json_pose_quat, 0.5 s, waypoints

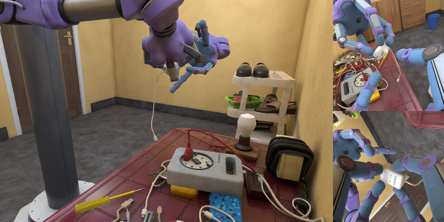R 584 17 844, -20 82 -53, -93 -33 -16, 39, tips 0 -27 175, 30 -6 176, -5 32 177, -22 0 173. L 588 109 845, -31 -93 -18, -83 18 52, 49, tips 0 35 179, 146 0 157, 0 -34 179, -144 0 160. Camera 831 -609 893, -37 88 -29, 92 39 1
{"right": {"position": [0.584, 0.017, 0.844], "rotation": [0.333, -0.736, 0.474, 0.351], "gripper": 0.039, "thumb": [0.000, -0.027, 0.175], "index": [0.030, -0.006, 0.176], "middle": [-0.005, 0.032, 0.177], "ring": [-0.022, 0.000, 0.173]}, "left": {"position": [0.588, 0.109, 0.845], "rotation": [0.602, 0.605, -0.476, 0.215], "gripper": 0.049, "thumb": [0.000, 0.035, 0.179], "index": [0.146, 0.000, 0.157], "middle": [0.000, -0.034, 0.179], "ring": [-0.144, 0.000, 0.160]}}

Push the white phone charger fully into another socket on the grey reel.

{"right": {"position": [0.575, 0.036, 0.846], "rotation": [0.327, -0.741, 0.445, 0.383], "gripper": 0.025, "index": [0.022, 0.000, 0.172], "middle": [0.000, 0.023, 0.173], "ring": [-0.022, 0.000, 0.174]}, "left": {"index": [0.146, 0.000, 0.158], "ring": [-0.147, 0.000, 0.157]}}
